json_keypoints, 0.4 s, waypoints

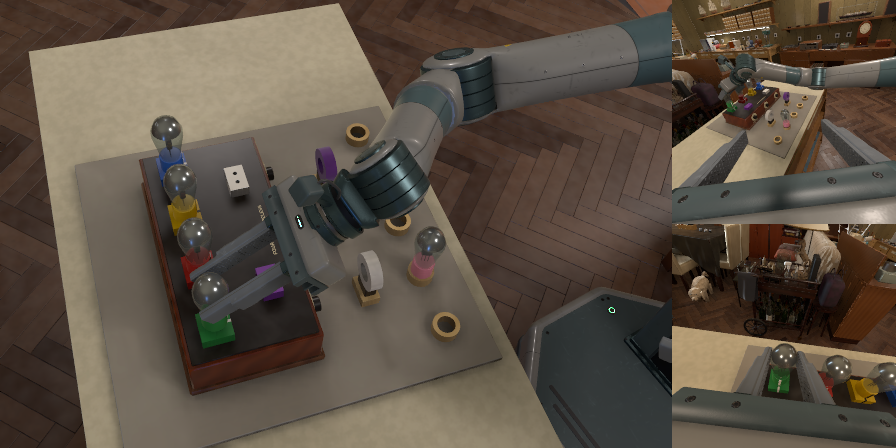R 910 -290 181, 80 -16 -58, -20 -98 -1, 43. L 485 31 303, 29 -86 -42, -95 -32 0, 128. Camera 1045 123 949, -34 -46 -82, -86 51 8
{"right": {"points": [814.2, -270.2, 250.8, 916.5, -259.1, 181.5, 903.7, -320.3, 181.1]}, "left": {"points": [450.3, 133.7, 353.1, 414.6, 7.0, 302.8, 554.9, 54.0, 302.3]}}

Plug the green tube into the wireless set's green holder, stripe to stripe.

{"right": {"points": [814.4, -269.8, 246.2, 915.7, -264.3, 177.1, 905.0, -315.7, 177.2]}, "left": {"points": [450.7, 133.4, 353.1, 415.0, 6.6, 302.8, 555.3, 53.7, 302.4]}}
